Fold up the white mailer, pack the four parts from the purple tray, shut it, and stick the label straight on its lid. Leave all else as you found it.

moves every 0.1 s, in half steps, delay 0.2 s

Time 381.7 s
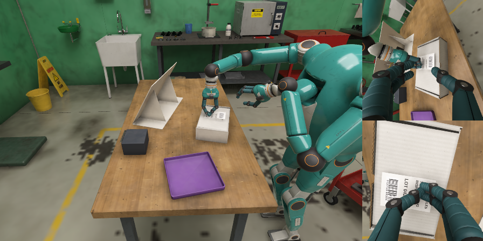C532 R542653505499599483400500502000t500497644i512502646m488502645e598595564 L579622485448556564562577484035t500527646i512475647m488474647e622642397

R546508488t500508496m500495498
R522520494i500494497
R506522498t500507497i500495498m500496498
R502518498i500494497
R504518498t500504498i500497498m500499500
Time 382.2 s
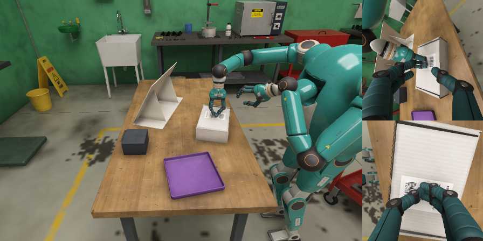C532 R551654502498598483400499503000t500497645i512503646m488502644e600596568 L579622485448556564562577484035t500527646i512475647m488474647e622642397

Rt500507497i500494498m500497500
Rt500510495i500492496m500494498
Rt500511495i500491496
Rt500510495
hold
R504516500
R506506498
R514496498
R536492492
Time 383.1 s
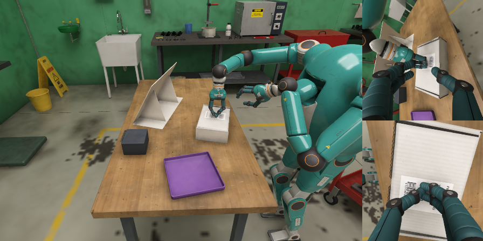C532 R551654502499599483400499502000t500497644i512503646m488502644e600596568 L579622485448556564562577484035t500527646i512475647m488474647e622642397

R552492489t500508496i500493497m500494498
R542506490m500495498
R520518496t500507496i500494497
R506520498
R502518500t500508496i500493497
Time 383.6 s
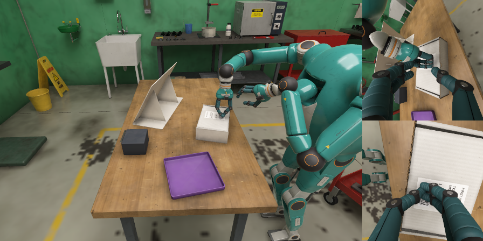C532 R560654500499598483400499502000t500497644i512503646m488502645e603597572 L579622485448556564562577484035t500527646i512475647m488474647e622642397

Rt500510495i500492496m500494498
Rm500495499
Rt500511495m500494499
Ri500492496
hold
Rt500509496i500493497m500495499
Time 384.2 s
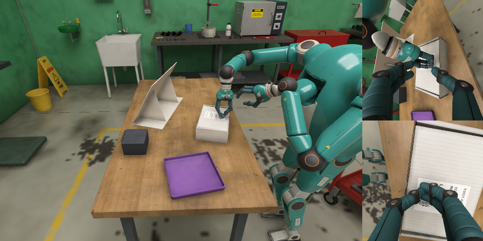C532 R560654500499599483400499502000t500497644i512502646m488502644e603597571 L579622485448556564562577484035t500527646i512475647m488474647e622642397

R502512500t500508496m500496499
R504488502t500500498i500501499m500503501
R508458506t500485501i500513501m500516503e500472510
R514426522t500479501i500523500m500518501
R526414542i500520501m500522502
R531416550t500485500i500515500
R531418552t500491500i500508500m500509500
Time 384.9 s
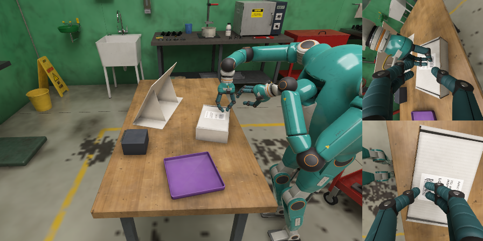C532 R563641505499598483400499502023t500480645i512520646m488519646e604590577 L579622485448556564562577484035t500527646i512475647m488474647e622642397

R531420552
R532424548
R522452530m500501500
R508486512
hold
